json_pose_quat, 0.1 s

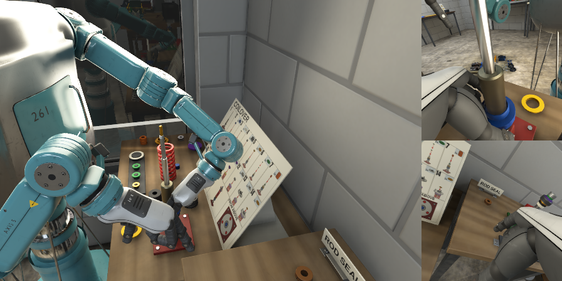R 439 -220 920, 0 14 -99, 100 -4 0, 72, tips 15 -12 123, 16 105 124, 6 44 74. L 403 -20 806, -51 16 -85, 30 96 0, 45, tips 15 -6 125, 15 -89 125, 6 -43 70. Base. Camera 573 -535 1329, -10 85 -51, 99 12 0
{"right": {"position": [0.439, -0.220, 0.920], "rotation": [0.048, -0.721, -0.690, -0.049], "gripper": 0.072, "thumb": [0.015, -0.012, 0.123], "index": [0.016, 0.105, 0.124], "middle": [0.006, 0.044, 0.074]}, "left": {"position": [0.403, -0.020, 0.806], "rotation": [0.274, -0.144, -0.950, -0.043], "gripper": 0.045, "thumb": [0.015, -0.006, 0.125], "index": [0.015, -0.089, 0.125], "middle": [0.006, -0.043, 0.070]}, "base": [0.000, 0.000, 0.000]}

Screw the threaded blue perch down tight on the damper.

{"right": {"index": [0.016, 0.106, 0.124]}, "left": {"position": [0.404, -0.020, 0.805], "rotation": [0.275, -0.115, -0.954, -0.034], "index": [0.015, -0.088, 0.125], "middle": [0.006, -0.043, 0.073]}}
